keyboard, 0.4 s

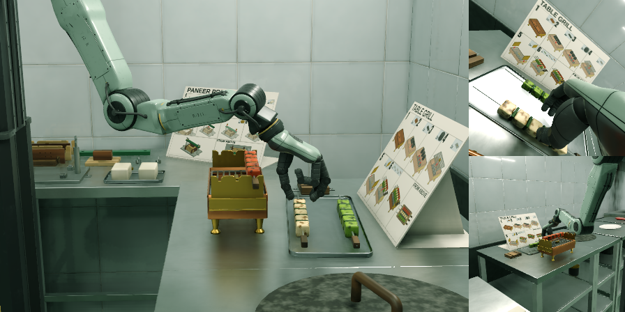R 160 448 1518, 3 100 0, 100 -3 -6, 36, tips 19 29 148, 31 84 150, 8 84 150, -13 48 80. Base. Camera 529, 0 23 97, 100 1 0

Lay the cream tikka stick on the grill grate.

> f2
